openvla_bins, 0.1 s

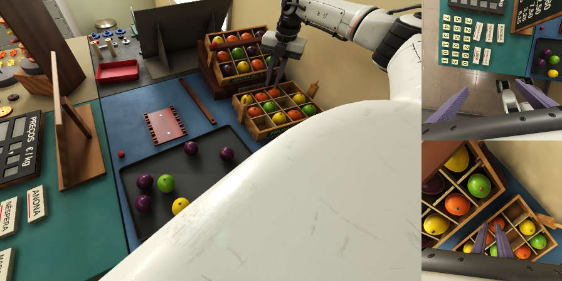R 228 -214 725, 0 61 79, 88 38 -30, 20. L -381 163 172, 0 61 79, 74 -53 41, 128. Base. Head -42 52. Camera 515, 0 -62 -79

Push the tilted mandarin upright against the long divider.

128 130 130 128 128 128 40 128 128 128 128 128 128 255 128 128 128 128 128
